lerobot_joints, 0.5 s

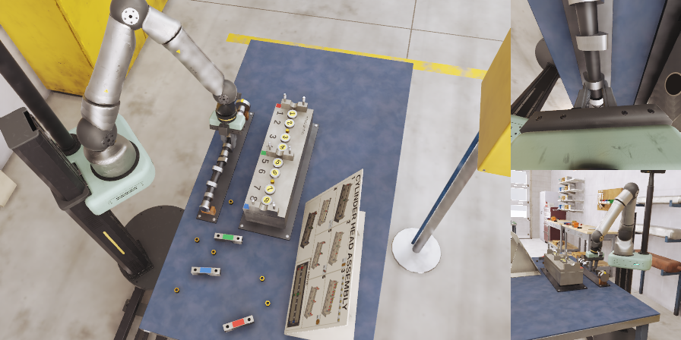R joints -17 34 -38 126 19 34 105, 395 -141 49, -15 -13 -98, 65 -76 0, 21. Torso joints 575. Base. Camera 64 -971 1347, 23 46 -86, 83 -55 -7
{"j1.pos": -16.8, "j2.pos": 34.5, "j3.pos": -38.5, "j4.pos": 125.9, "j5.pos": 19.4, "j6.pos": 33.7, "j7.pos": 105.1, "grip.pos": 19, "t1.pos": 574.9, "forward.pos": 0.0, "left.pos": 0.0, "turn_left.pos": 0.0}

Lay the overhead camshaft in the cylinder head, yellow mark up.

{"j1.pos": -25.0, "j2.pos": 23.1, "j3.pos": -49.9, "j4.pos": 119.0, "j5.pos": 8.3, "j6.pos": 51.1, "j7.pos": 110.7, "grip.pos": 0, "t1.pos": 575.7, "forward.pos": 0.0, "left.pos": 0.0, "turn_left.pos": 0.0}
